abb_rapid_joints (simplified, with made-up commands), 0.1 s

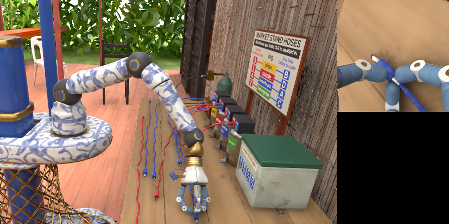R joints 16 58 -12 82 132 -34 108, 564 -366 8, 2 -61 -79, -1 79 -62, 12, tips 0 -17 133, 11 5 133, -11 6 133. Torso joints 499. Base. Camera 404 -1019 606, 7 93 -36, 100 -4 7
MoveAbsJ [15.5,58.3,-11.7,82.0,131.9,-34.1,107.5], v10, fine, tool0;
g_MoveTo 11.8;
Set_thumb [0.0,-16.6,132.6];
Set_index [11.3,5.0,133.2];
Set_middle [-11.4,5.8,133.2];
Set_torso [498.9];
Set_base [0.0,0.0,0.0];

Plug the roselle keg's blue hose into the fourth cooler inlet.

MoveAbsJ [15.8,58.5,-11.5,81.7,132.0,-34.0,107.3], v20, fine, tool0;
g_MoveTo 0.0;
Set_thumb [0.0,-11.5,130.0];
Set_index [6.3,4.0,129.3];
Set_middle [-7.6,4.3,129.9];
Set_base [0.1,0.0,0.0];
